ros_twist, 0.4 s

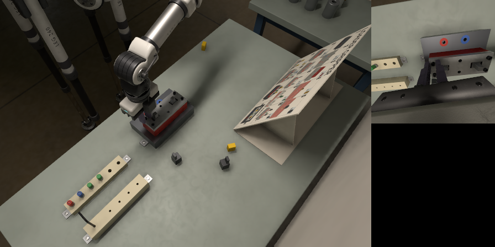R 619 -154 102, 0 0 -100, -10 99 0, 15. Base. Camera 1019 -389 823, -35 36 -87, 74 67 -2

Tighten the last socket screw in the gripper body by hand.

twist: {linear: {x: 0.001, y: 0.000, z: 0.001}, angular: {x: 0.00, y: 0.00, z: 1.65}}
gripper: {position: 0.015}
cmd_vel: {linear: {x: 0.000, y: 0.000}, angular: {z: 0.000}}
